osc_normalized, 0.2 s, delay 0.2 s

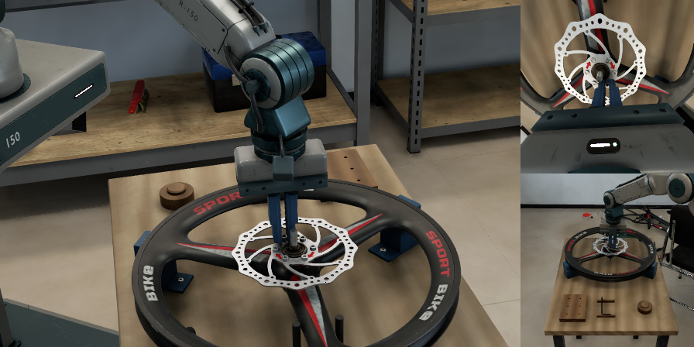R 699 -163 109, 0 1 -100, -85 -53 -1, 7. Camera 1099 -1018 745, -39 77 -50, 90 42 -5

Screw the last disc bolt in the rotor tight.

[-0.001, -0.004, 0.000, 0.000, 0.000, 0.641, 0.61]
